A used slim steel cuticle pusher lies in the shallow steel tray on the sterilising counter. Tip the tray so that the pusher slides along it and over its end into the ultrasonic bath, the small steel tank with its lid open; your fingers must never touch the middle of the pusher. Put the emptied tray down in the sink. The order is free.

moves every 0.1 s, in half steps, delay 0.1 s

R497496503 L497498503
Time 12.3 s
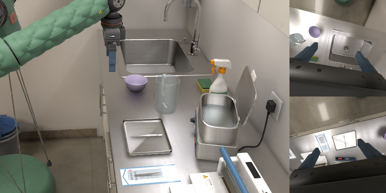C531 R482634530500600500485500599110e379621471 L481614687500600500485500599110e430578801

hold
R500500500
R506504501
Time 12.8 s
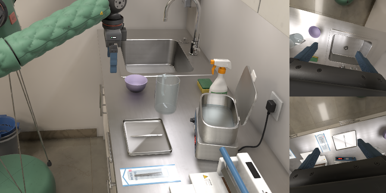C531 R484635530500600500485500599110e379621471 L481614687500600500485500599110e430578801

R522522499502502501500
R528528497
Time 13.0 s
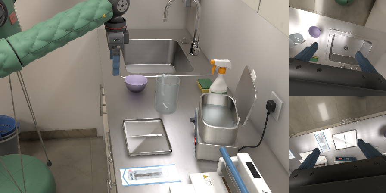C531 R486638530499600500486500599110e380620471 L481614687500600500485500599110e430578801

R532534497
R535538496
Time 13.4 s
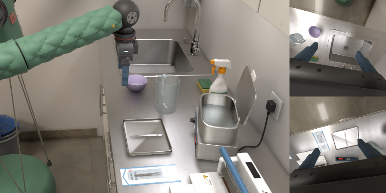C531 R494646528499600501486499599110e383618472 L481614687500600500485500599110e430578801

R541554492e535490511
R541560492e536490512
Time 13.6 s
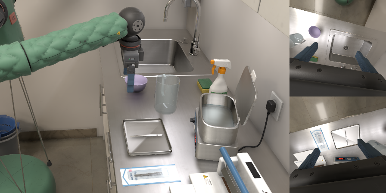C531 R500654527499600502486498599110e386617473 L481614687500600500485500599110e430578801

R541560492e536492512
R539562491e540496513
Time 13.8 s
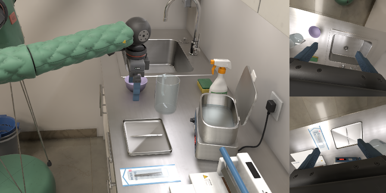C531 R505661526499600502486498599110e389617474 L481614687500600500485500599110e430578801

R535564489
R535568489
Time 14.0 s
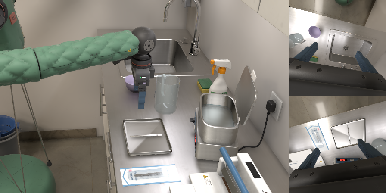C531 R508667525499600502486498599110e391617474 L481614687500600500485500599110e430578801

R533564490
R529564489499500497500
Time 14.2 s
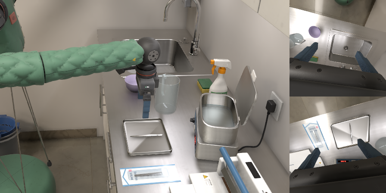C531 R513677523499600502486498599110e395617476 L481614687500600500485500599110e430578801

R526562490
R521558492498500499500e537508514
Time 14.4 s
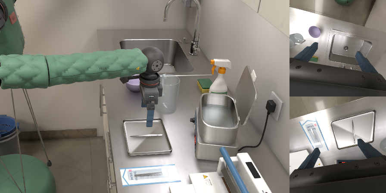C531 R516684522499600502486498599110e397618477 L481614687500600500485500599110e430578801

R518554493496500498500
R514548493
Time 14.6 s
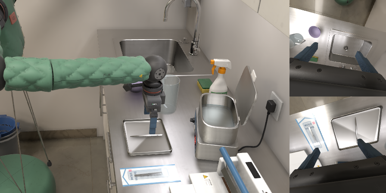C531 R519691521499600501486499599110e400619478 L481614687500600500485500599110e430578801

R511538494
R507532494500498500500
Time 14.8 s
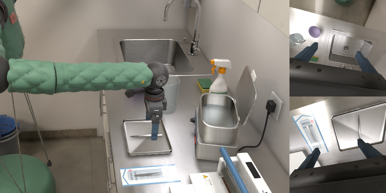C531 R520696520500600500486499599110e401620478 L481614687500600500485500599110e430578801

R505522498
R503514499
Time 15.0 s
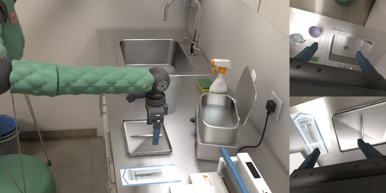C531 R521699519499600501485499599110e403620479 L481614687500600500485500599110e430578801

R500504500499500497500
hold
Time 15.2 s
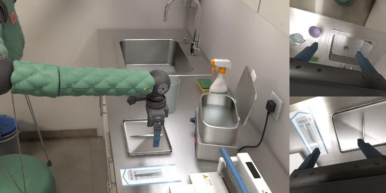C531 R522700519499600501485499599110e403620479 L481614687500600500485500599110e430578801

hold
hold
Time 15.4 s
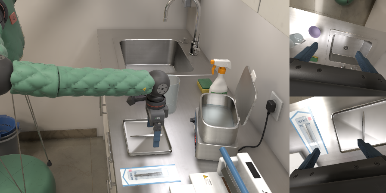C531 R521700519500600500485500599110e403620479 L481614687500600500485500599110e430578801

R497496501
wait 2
R495492502
hold
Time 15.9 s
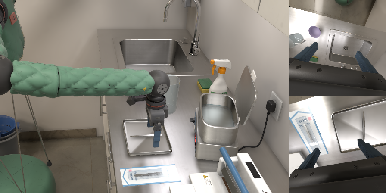C531 R521700519500600500485500599110e402620479 L481614687500600500485500599110e430578801

hold
hold
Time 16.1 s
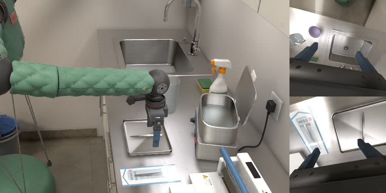C531 R521699519500600500485500599110e402620478 L481614687500600500485500599110e430578801

R497496503500500500491
R497502503
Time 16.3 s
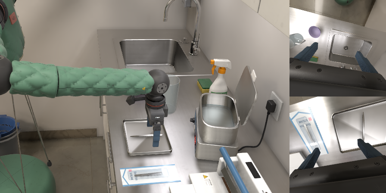C531 R521699519500600500485500599110e402620478 L481614687500600500485500599110e430578801

R497510501500500500466
R497520501
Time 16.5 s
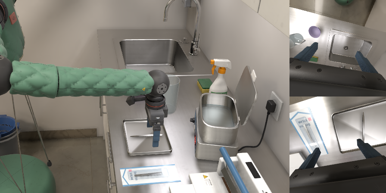C531 R521701519500600500485500599085e402621479 L481614687500600500485500599110e430578801

R497532501499500502464
R498538499
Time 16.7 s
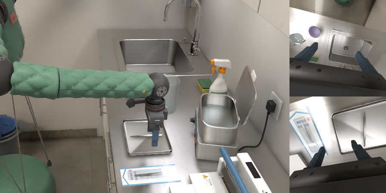C531 R521704519500600500485500599066e403621479 L481614687500600500485500599110e430578801

R498538499500500500476
R497538501
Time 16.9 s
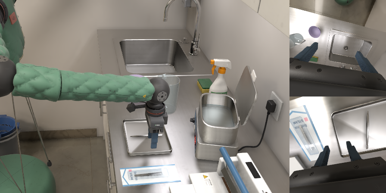C531 R521709519499600500485500599031e404622479 L481614687500600500485500599110e430578801

R497538503498500499497
R497534503
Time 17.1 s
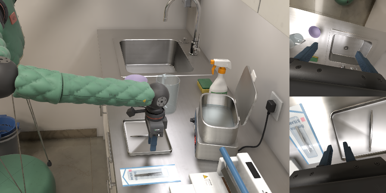C531 R521714519499600500485500599028e405623480 L481614687500600500485500599110e430578801

R497528501
R497522501
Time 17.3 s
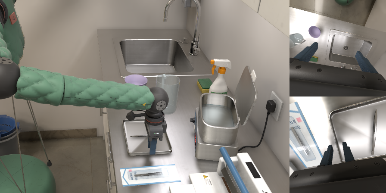C531 R521718519499600499485501599028e406624480 L481614687500600500485500599110e430578801

R497516501
R497508501
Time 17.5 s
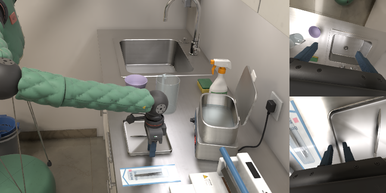C531 R521720519499600499485500599028e407624480 L481614687500600500485500599110e430578801

R497506501
R497508501500500500472
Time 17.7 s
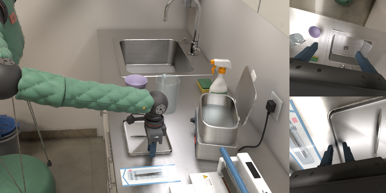C531 R521720519500600500485500599028e407624480 L481614687500600500485500599110e430578801

hold
hold
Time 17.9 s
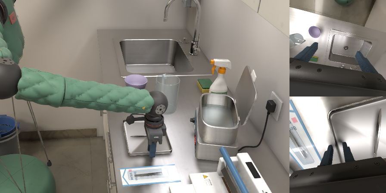C531 R521720519500600500485500599016e407624480 L481614687500600500485500599110e430578801

hold
hold
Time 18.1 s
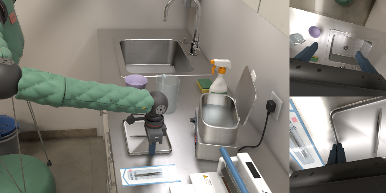C531 R521720519500600500485500599002e407624480 L481614687500600500485500599110e430578801

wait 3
R496504500
R496498500497500501500
R495484502492500499500
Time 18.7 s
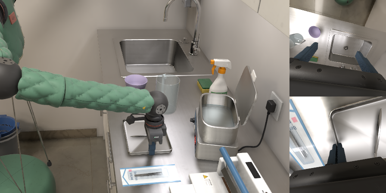C531 R521720519500600500485500599002e407624480 L481614687500600500485500599110e430578801

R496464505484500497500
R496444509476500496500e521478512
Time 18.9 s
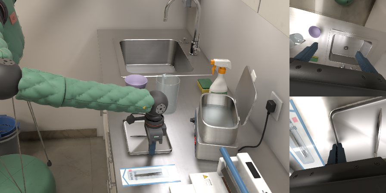C531 R521718519500600496485504599002e406624480 L481615686500600500485500599110e430578801

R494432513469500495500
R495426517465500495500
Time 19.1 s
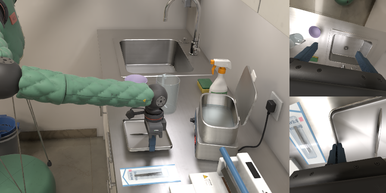C531 R521714520501599489485511598002e407622480 L481614686500600500485500599110e430578801

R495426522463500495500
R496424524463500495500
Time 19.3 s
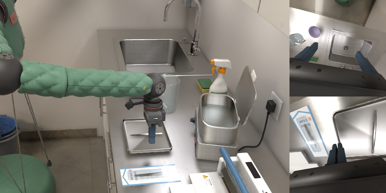C531 R521704522504596473486528595000e409619482 L481614687500600500485500599110e430578801

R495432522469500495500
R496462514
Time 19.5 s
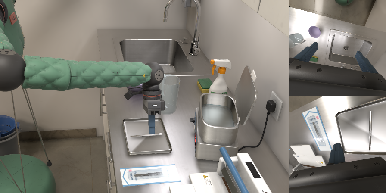C531 R521698524506593463486538592000e410618482 L481614687500600500485500599110e430578801

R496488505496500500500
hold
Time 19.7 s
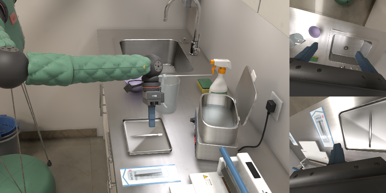C531 R520694525507590457487544589000e411616483 L481614687500600500485500599110e430578801

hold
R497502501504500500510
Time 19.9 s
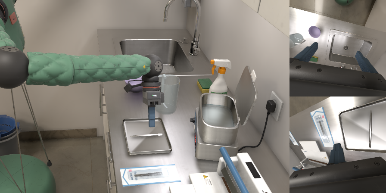C531 R520694525506590456487544589000e411616483 L481614687500600500485500599110e430578801

R498510499511500500500
R499522493521500503500
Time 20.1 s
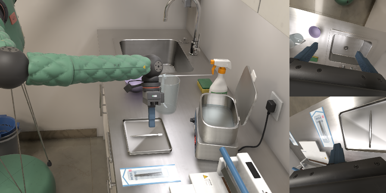C531 R520694525506590457487543589000e411617483 L481614687500600500485500599110e430578801

R499530488529500504518
R498536486532500506500
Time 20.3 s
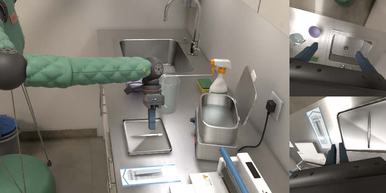C531 R521698524505594467486534593018e408619481 L481614687500600500485500599110e430578801

R499538488532500506507
R500538489533500504500
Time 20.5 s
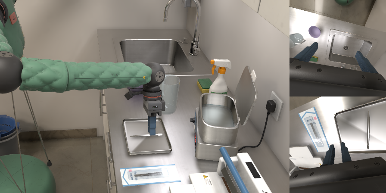C531 R521703522503598478485522597025e406621480 L481614687500600500485500599110e430578801

R500538491530500502503
R499540493523500503500
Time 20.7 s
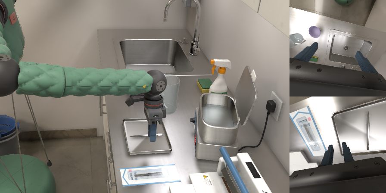C531 R521706521502599488485512598026e405622480 L481614686500600500485500599110e430578801

R497542497514500502500
R498538499506498501500e526504511
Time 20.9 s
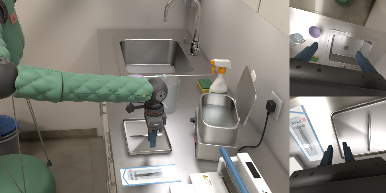C531 R521712520500600498485502599029e405624480 L481614687500600500485500599110e430578801

R497532501e525498513 L497498503
R497526503
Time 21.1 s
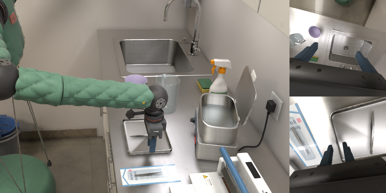C531 R521716520500600500484500599029e406623480 L481614687500600500485500599110e430577801

R497518501
R497508501
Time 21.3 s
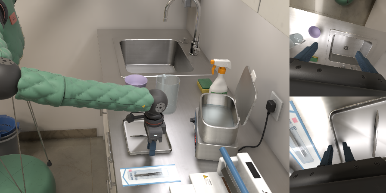C531 R521719520500600500484500599029e406624480 L481615687500600500485500599110e430578801

R496506500
R496508500
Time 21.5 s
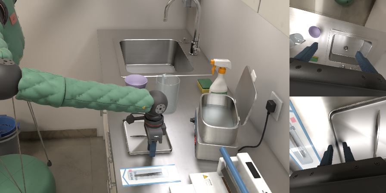C531 R521720520500600500484500599028e407624480 L481614687500600500485500599110e430578801

R496508500500502500472
hold
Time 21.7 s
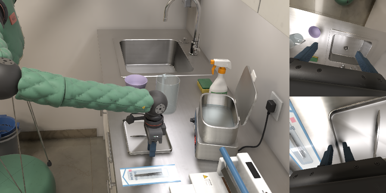C531 R521720520500600500484500599028e407624480 L481614687500600500485500599110e430578801

hold
hold
